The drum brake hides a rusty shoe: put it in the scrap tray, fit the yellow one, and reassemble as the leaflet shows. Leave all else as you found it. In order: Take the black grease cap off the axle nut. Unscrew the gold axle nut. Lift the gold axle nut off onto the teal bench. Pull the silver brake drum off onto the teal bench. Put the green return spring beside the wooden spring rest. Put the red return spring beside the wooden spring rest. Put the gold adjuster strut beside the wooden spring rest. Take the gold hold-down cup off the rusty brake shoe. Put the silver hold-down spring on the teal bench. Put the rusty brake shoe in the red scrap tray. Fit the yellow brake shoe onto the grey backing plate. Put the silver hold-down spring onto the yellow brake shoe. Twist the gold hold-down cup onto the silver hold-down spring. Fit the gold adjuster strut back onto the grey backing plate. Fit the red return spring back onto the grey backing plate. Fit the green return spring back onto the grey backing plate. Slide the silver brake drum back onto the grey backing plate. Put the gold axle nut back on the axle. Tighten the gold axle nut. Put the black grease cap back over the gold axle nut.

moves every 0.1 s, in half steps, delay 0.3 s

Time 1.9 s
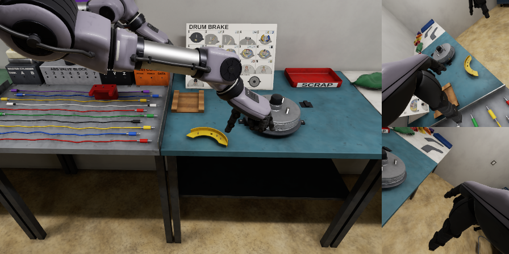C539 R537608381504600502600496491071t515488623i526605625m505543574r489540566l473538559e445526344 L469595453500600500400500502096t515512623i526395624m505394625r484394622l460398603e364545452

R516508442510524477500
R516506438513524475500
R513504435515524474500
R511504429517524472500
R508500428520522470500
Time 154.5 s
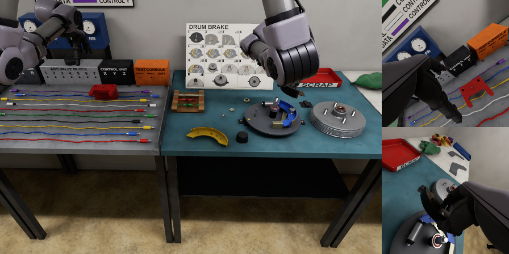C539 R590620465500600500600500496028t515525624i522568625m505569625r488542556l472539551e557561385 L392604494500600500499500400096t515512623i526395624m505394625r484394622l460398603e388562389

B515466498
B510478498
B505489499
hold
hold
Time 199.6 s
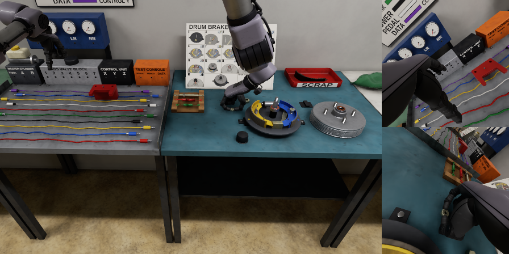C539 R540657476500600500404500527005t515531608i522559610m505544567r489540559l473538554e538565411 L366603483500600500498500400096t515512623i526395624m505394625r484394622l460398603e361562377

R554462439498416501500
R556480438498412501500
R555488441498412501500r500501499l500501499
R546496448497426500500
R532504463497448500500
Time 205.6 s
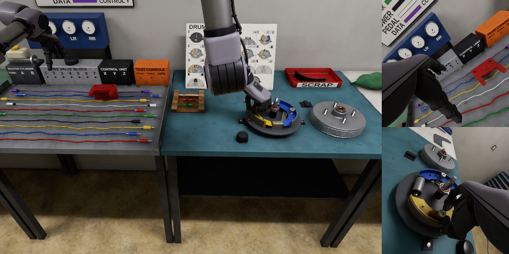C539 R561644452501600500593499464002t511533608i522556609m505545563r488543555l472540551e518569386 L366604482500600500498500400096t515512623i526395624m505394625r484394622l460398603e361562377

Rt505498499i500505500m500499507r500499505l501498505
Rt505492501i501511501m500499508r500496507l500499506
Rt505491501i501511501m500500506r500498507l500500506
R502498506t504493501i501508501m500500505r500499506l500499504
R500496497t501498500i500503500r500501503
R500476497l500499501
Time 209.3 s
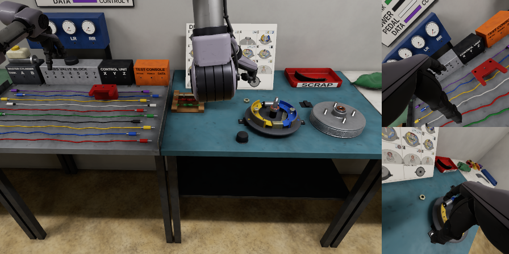C539 R542621467501600500585499553057t515498624i525596626m505543575r489540566l473538559e510566373 L366603483500600500498500400096t515512623i526395624m505394625r484394622l460398603e361562377

R437520546503410500500
R437520546501408502500
R441520545501410502500
R439520546501410502500
R437520546500410500500
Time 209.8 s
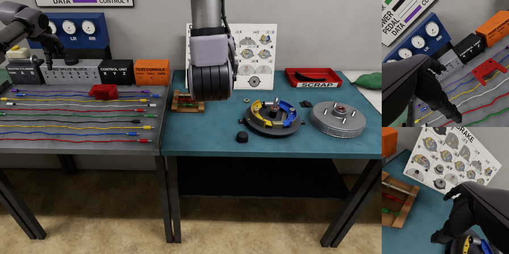C539 R526627478501600500520499598057t515497624i525596626m505543575r489540566l473538559e508567374 L366603483500600500498500400096t515512623i526395624m505394625r484394622l460398603e361562377

R439520546501410502500
R438520544500410503500
R441518545498412501500
R437518546498410501500
R440518543500414503500
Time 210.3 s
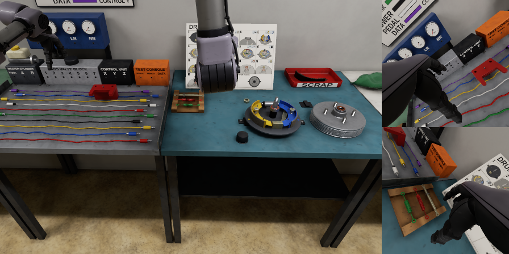C539 R510633489501600501442499581057t515497624i525596626m505543575r489540566l473538559e513571390 L366603483500600500498500400096t515512623i526395624m505394625r484394622l460398603e361562377

R449518536500428503500
R465518527498450501500
R479514516500470500500
hold
R499502498
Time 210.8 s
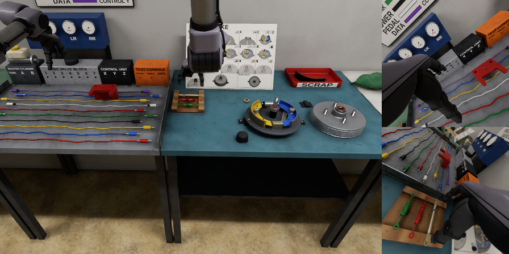C539 R495638500500600501402499521057t515497624i525596626m505543575r489540566l473538559e507572419 L366603483500600500498500400096t515512623i526395624m505394625r484394622l460398603e361562377

hold
hold
R500512500497502500500
R502532499497504500500
R502544499
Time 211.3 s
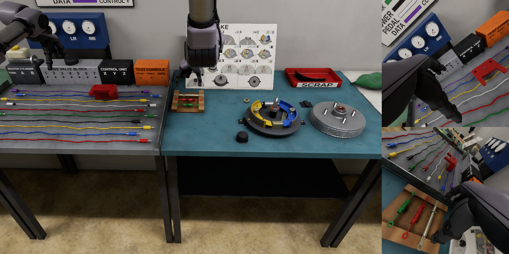C539 R494639501500600501401499513057t515497624i525596626m505543575r489540566l473538559e505571425 L366604483500600500498500400096t515512623i526395624m505394625r484394622l460398603e361562377

R502544499500502500500
R500534500
R500524500
R500512500
hold
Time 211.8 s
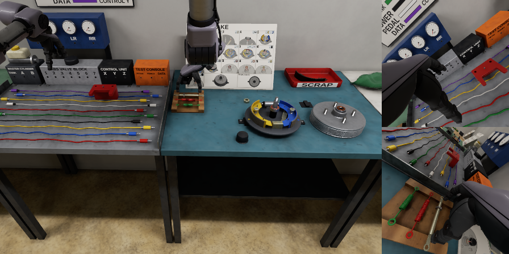C539 R494648501500600500401500515057t515497624i525596626m505543575r489540566l473538559e505570427 L366603483500600500498500400096t515512623i526395624m505394625r484394622l460398603e361562377

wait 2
R500498500t500504500i500497500
Rt500507500i499493500
R500498500t500510500i499491500
Rt500504501i500497501m500500499
Rt500509500i499492500m500500497r500500498l500500498
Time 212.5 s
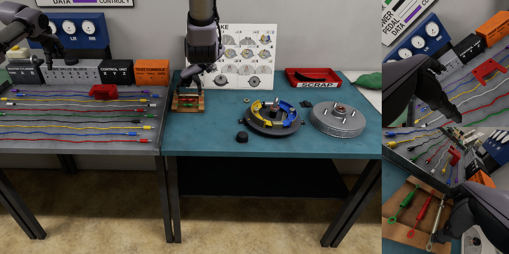C539 R494650501500600500401500515055t515499624i525594626m505543575r489540566l473538559e505570429 L366604483500600500498500400096t515512623i526395624m505394625r484394622l460398603e361562377

Rt500509500i499491500r500500497
Rt500510500i499490500m500500497r500500497l500500497
Rt501510500i499490500m500500497r500500497
Rt501511500i499489500m500500497r500500497l500500498
Rt501512499i499488499m500500497l500501498
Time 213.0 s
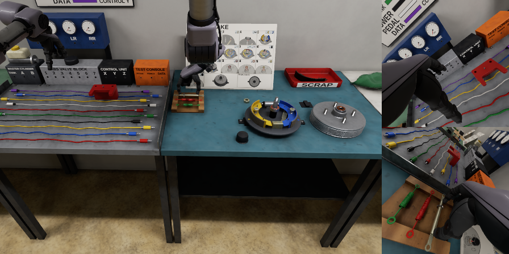C539 R494650501499600500401500515042t514508625i524586626m505543572r489540563l473538557e505570429 L366603483500600500498500400096t515512623i526395624m505394625r484394622l460398603e361562377

Rt502513499i499487499m500500497r500501498
Rt502515499i499485499m500500497r500501498l500501498
hold
Rt502517499i499483499m500501498r500501498l500501498
Rt502519498i499482498m500501498
hold
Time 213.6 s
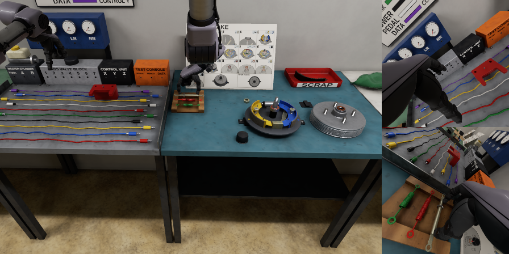C539 R494650501499600500401499515042t514508625i524586626m505544566r488541559l473539554e505570429 L366603483500600500498500400096t515512623i526395624m505394625r484394622l460398603e361562377

Ri498481498m500500498r500501499l500501499
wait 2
R500496500
R500490500
R500482500
R500474500
R500456500
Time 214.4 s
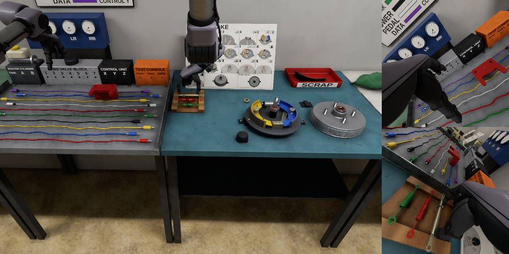C539 R494649501499600500401500515042t513508624i524586626m505544563r488543557l472540551e505570428 L366604483500600500498500400096t515512623i526395624m505394625r484394622l460398603e361562377

R506444498
R532456486
R561476474
R576492468
R576496468
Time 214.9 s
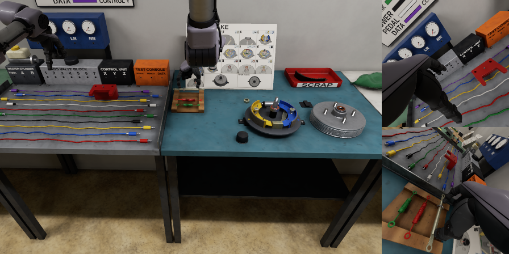C539 R494640501500600500401500515042t513508624i524586626m505544563r488543557l472540551e506571425 L366603483500600500498500400096t515512623i526395624m505394625r484394622l460398603e361562377

R573496467
R575496466
R577494466
R577496466
R577496466
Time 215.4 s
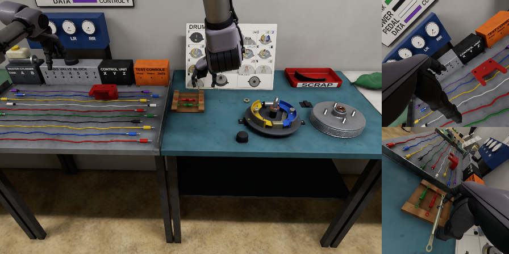C539 R512636493500600500401500515042t513508624i524586626m505544563r488543557l472540551e522570416 L366603483500600500498500400096t515512623i526395624m505394625r484394622l460398603e361562377

R576496468
R576496468
R577496466
R576496465
R576496468
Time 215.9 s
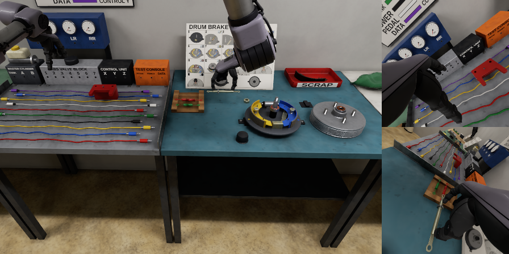C539 R532635484500600500401500515042t513508624i524586626m505544563r488543557l472540551e540564409 L366603483500600500498500400096t515512623i526395624m505394625r484394622l460398603e361562377

R576498468
R576500468
R575500466
R575500466
R576500465
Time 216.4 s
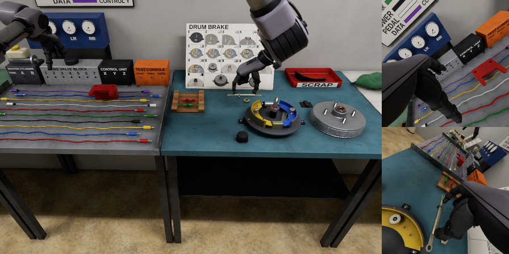C539 R553634475499600500401500515042t513508624i524586626m505544563r488543557l472540551e555555405 L366603483500600500498500400096t515512623i526395624m505394625r484394622l460398603e361562377

R570502470
R556508475
R534516482
R515518486
R503516488
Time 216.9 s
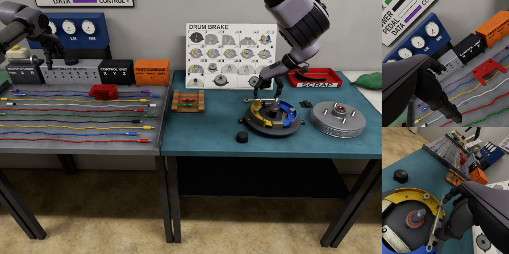C539 R573634466499600500401499515042t513508624i524586626m505544563r488543557l472540551e564547405 L366604483500600500498500400096t515512623i526395624m505394625r484394622l460398603e361562377

R501508492
hold
hold
hold
R499500498
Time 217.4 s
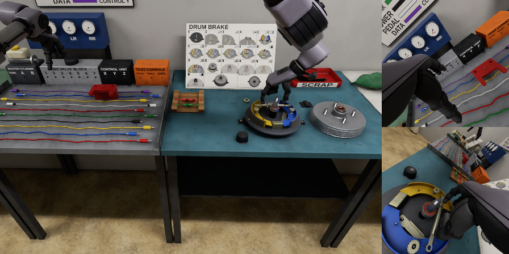C539 R578638463499600500401499515042t513508624i524586626m505544563r488543557l472540551e563547407 L366603483500600500498500400096t515512623i526395624m505394625r484394622l460398603e361562377

R496502495500502500500
R496504495
R498508497
R500510500
R500512500
R500510500
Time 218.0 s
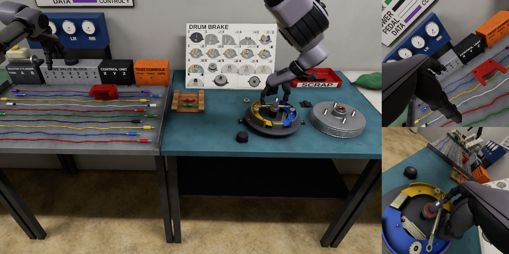C539 R577638462500600500401500516042t513508624i524586626m505544563r488543557l472540551e564547406 L366604483500600500498500400096t515512623i526395624m505394625r484394622l460398603e361562377

R498510501
R500508500
hold
hold
hold
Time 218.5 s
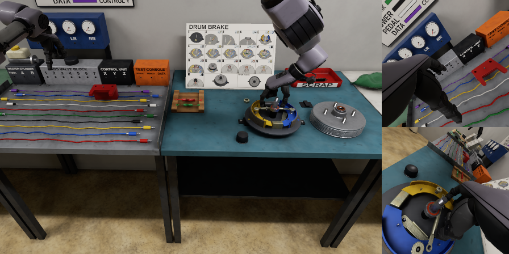C539 R577641462499600500401499516042t513508624i524586626m505544563r488543557l472540551e562549408 L366603483500600500498500400096t515512623i526395624m505394625r484394622l460398603e361562377

Ri499482499r500500499
R500498500t502511500i499489500m500500503r500499502l500499502
Rt502499500i500500501m500499508r500497506l500499504
Rt502492500i501506500m500500508r500499506l501497506
Rt502491500i501507499m500500506r500499506l501498506
R500498500m500500505r500500505
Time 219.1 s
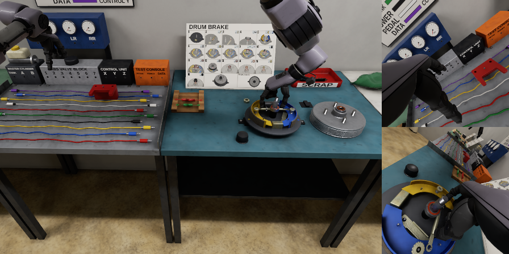C539 R577642462499600500401500516042t513508624i524586626m505544565r488542558l472540553e561549409 L366603483500600500498500400096t515512623i526395624m505394625r484394622l460398603e361562377

R500486500
R500474500
R503470500t500501500
R500476500
R498486501
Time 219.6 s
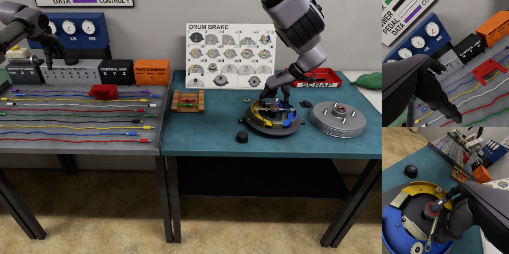C539 R577640462500600500401500516054t515499625i525593625m505544574r489540566l473537559e562548407 L366603483500600500498500400096t515512623i526395624m505394625r484394622l460398603e361562377

R499496498
Rt500499500
hold
hold
Rt500499500i500502501
Rt500495500i501505501
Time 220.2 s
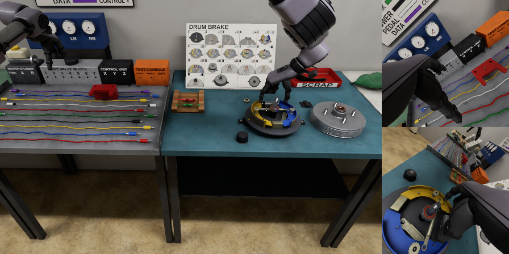C539 R577635462500600500401500516053t515500625i525593625m505544575r489540566l473537559e566545404 L366603483500600500498500400096t515512623i526395624m505394625r484394622l460398603e361562377

Rt500491499i501509499
Rt500490499i501508499
Ri501506499
hold
hold
hold
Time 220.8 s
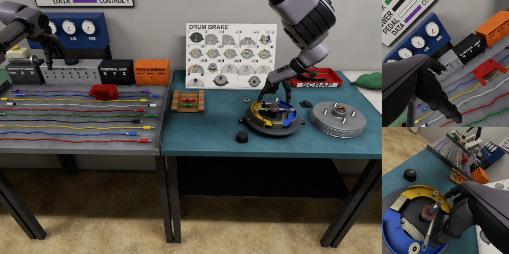C539 R577635462499600500401500516069t515490623i526604625m505544575r489540566l473537559e565545404 L366603483500600500498500400096t515512623i526395624m505394625r484394622l460398603e361562377

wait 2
R501472502t500506501i500498500
R495450504t500510501i499494500
R466464511t500512501i499492500
R427494523t500511499i499491499
R404510533t500511494i499491497
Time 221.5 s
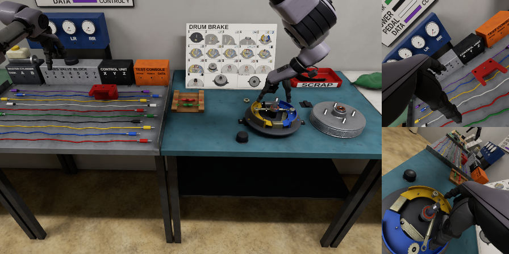C539 R577633462499600500401499516068t515490623i526602625m505544575r489540566l473537559e567544403 L366603483500600500498500400096t515512623i526395624m505394625r484394622l460398603e361562377

R405512534t500509492i499491493
R407512533t500504493
R406514531t500503493i500496493
R406514531t500501499i500499500
R405514534t500506499i500494499m500500498r500500498l500500499
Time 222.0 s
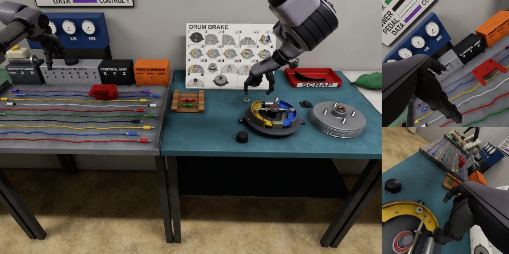C539 R559630468500600500401500516041t515509619i524586623m505544575r489540566l473537559e563547398 L366604483500600500498500400096t515512623i526395624m505394625r484394622l460398603e361562377

R404514535t500501499i500498497m500500499r500499500l500500501
R405512534t500505499i500495499m500500499r500500499l500500499
R407512533t500508498i499492499m500500497r500500497l500500498
R406512531t500499500i500501499m500500501r500500501l500501500
R406514531t500502500i500498498m500500499r500500499l500501500
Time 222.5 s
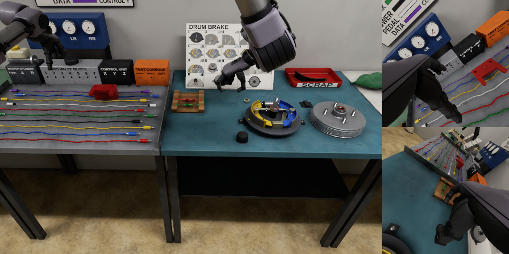C539 R534634477500600500401500516032t516514614i524579617m505544573r489540565l473537559e545562401 L366603483500600500498500400096t515512623i526395624m505394625r484394622l460398603e361562377

R407514533t501506499i500494497m500500497r500501498l500501498
R407514533t500496499i501504499m500500501r500500501l500499501
R415512530m500500503l500499502
R434512522
R458514514
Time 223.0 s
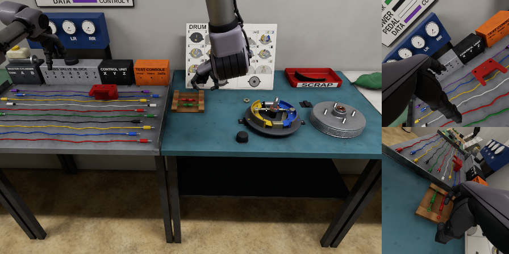C539 R511637484500600500401500516027t516517613i523576615m505544572r489540564l473538558e520571408 L366604483500600500498500400096t515512623i526395624m505394625r484394622l460398603e361562377

R480510507
hold
hold
hold
hold
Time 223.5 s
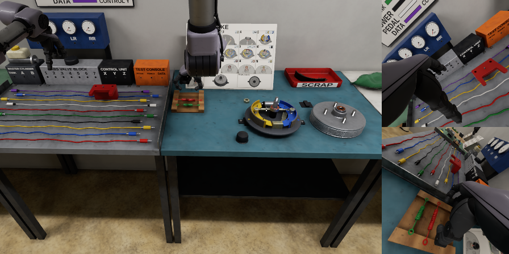C539 R493641490500600500401500516034t515513612i524581614m505544574r489540566l473537560e505573414 L366603483500600500498500400096t515512623i526395624m505394625r484394622l460398603e361562377

R500522500500506500500t500498503i500502503
R500542500502510499500
R500546500
R500538500500502500500
R501528502
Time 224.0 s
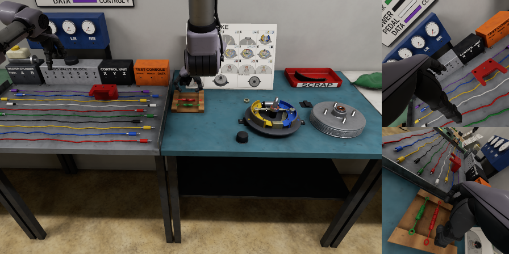C539 R493644490500600500402500518036t515511614i524582616m505544574r489540566l473537560e505573414 L366604483500600500498500400096t515512623i526395624m505394625r484394622l460398603e361562377

R500518500
R500510500
hold
hold
hold
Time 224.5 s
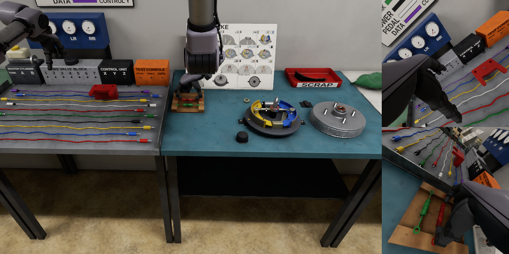C539 R494652490500600500402500520037t515511615i524583617m505544574r489540566l473537560e505572417 L366603483500600500498500400096t515512623i526395624m505394625r484394622l460398603e361562377

R500504500t500503495i500497495
R499508498t500505493i500495493
Ri500496496
Rt500502502i500497502m500500499l500500499
Rt500504503i499495503m500500497r500500498l500500498
R502502499t500506501i499493499r500500497l500500497
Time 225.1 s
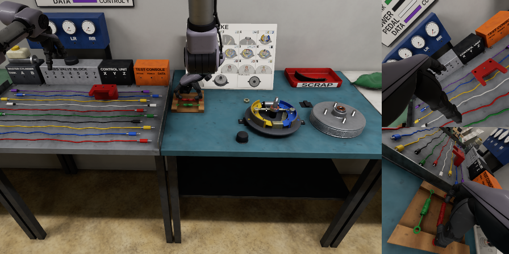C539 R493653491500600500402500520033t515513610i524580611m505544574r489540566l473537560e505572417 L366604483500600500498500400096t515512623i526395624m505394625r484394622l460398603e361562377

Rt500506498m500500497r500500497
Rt500507497i499493496m500500497r500500497l500500498
Rm500500497r500500497l500500498
R502496499t501508498i500491497m500500497r500500497l500500498
R502490499i499491498m500500497r500500497l500500498
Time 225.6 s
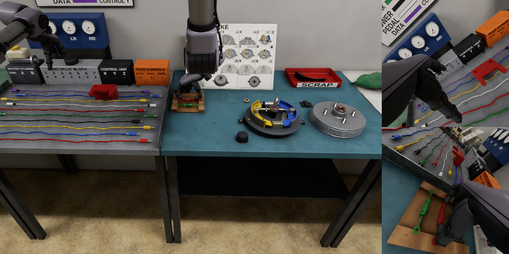C539 R493653491500600500402500520033t515514611i524579612m505544571r489540563l473537557e505572417 L366604483500600500498500400096t515512623i526395624m505394625r484394622l460398603e361562377

R500482500m500500497r500501497l500501498
R500474500t501507499i499492498m500500497l500501498
R503456500m500500497r500501498l500501498
R512444496m500501498r500501499
R539448488r500501499l500501499
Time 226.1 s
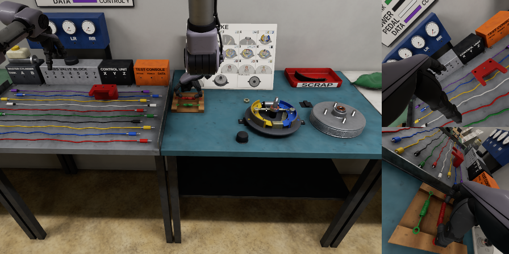C539 R494650490500600500402500520033t515514610i524580612m505544566r488541558l473538554e505572416 L366603483500600500498500400096t515512623i526395624m505394625r484394622l460398603e361562377

R567464479i499493499m500501499r500501499l500501499
R588476474500498500500
R594484472
R597486472500498500500t501506499r500501500l500501499
R598486471
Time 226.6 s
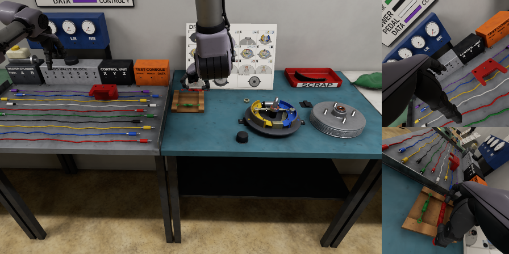C539 R504638487500600500402500520033t515514610i524580612m505545563r488542556l472539551e512572410 L366603483500600500498500400096t515512623i526395624m505394625r484394622l460398603e361562377

R598484471500498500500
R595486470
R595486470
R594486472500498500500
R598486471
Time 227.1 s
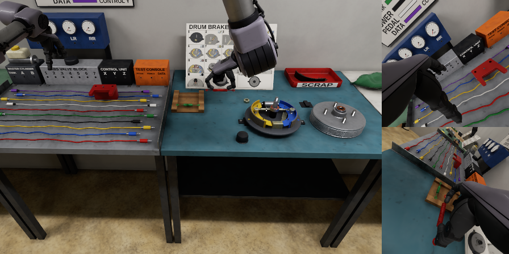C539 R529634480500600501402500518033t515514610i524580612m505545563r488543556l472540550e538565403 L366603483500600500498500400096t515512623i526395624m505394625r484394622l460398603e361562377

R598484471
R595484470498498501500
R595486470
R597488472500498500500
R594494472
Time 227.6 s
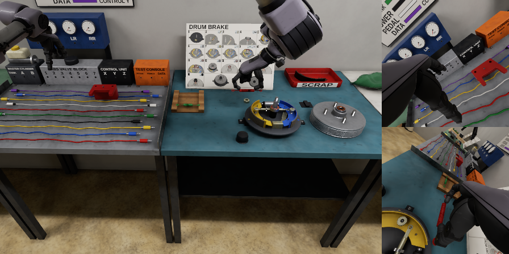C539 R555630472500600500401500517033t515514610i524580612m505545563r488543556l472540550e559551400 L366603483500600500498500400096t515512623i526395624m505394625r484394622l460398603e361562377

R567524479
R534556489
R508566497
R500556500
R498532501
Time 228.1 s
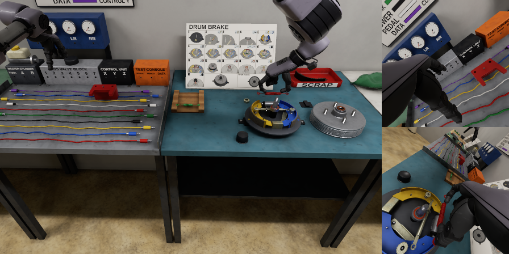C539 R577632466500600501401499516033t515514610i524580612m505545563r488543556l472540550e567543404 L366604483500600500498500400096t515512623i526395624m505394625r484394622l460398603e361562377

hold
R500502500
hold
hold
R500500500499500498500
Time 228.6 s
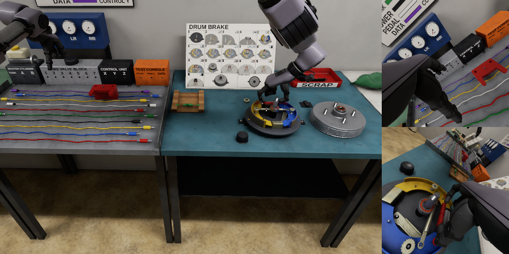C539 R577641465500600500401500516033t515514610i524580612m505545563r488543556l472540550e561550412 L366603483500600500498500400096t515512623i526395624m505394625r484394622l460398603e361562377

R500500500500500493500
R497502500500500487500
R497502500500500490500
R500504500
R501504502
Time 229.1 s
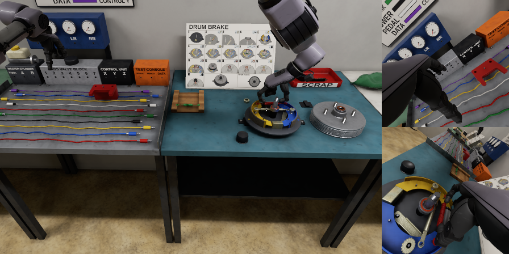C539 R577641466503600500401503516033t515514610i524580612m505545563r488543556l472540550e561550411 L366603483500600500498500400096t515512623i526395624m505394625r484394622l460398603e361562377

R500506500
R500506500
R500506500
R500504500
hold
